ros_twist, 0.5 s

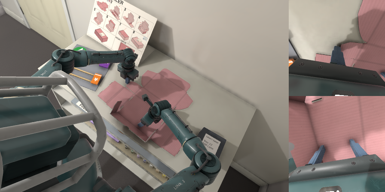R 474 -11 17, 0 31 -95, 100 0 0, 80. L 590 211 19, 0 0 -100, 0 -100 0, 0. Base. Camera 65 -217 968, 46 26 -85, 62 -78 9

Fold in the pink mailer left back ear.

right_twist: {linear: {x: 0.000, y: 0.000, z: 0.000}, angular: {x: 0.00, y: 0.00, z: 0.00}}
right_gripper: {position: 0.080}
left_twist: {linear: {x: 0.002, y: -0.027, z: 0.066}, angular: {x: 0.00, y: 0.00, z: 0.00}}
left_gripper: {position: 0.001}
cmd_vel: {linear: {x: 0.000, y: 0.000}, angular: {z: 0.000}}
